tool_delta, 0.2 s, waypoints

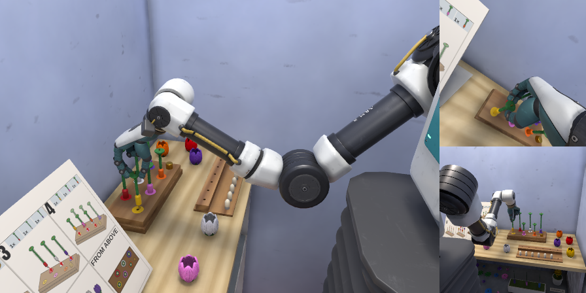R -195 443 676, 0 100 0, -97 0 23, 21, tips 15 29 124, 24 64 125, 6 65 125, -10 41 62, -21 39 56. Base. Camera 597, 1 48 88, 100 -3 0

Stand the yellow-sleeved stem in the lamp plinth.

R499504502500500500485t501504499i500498500m500499500r500500500l500500500 B500500500
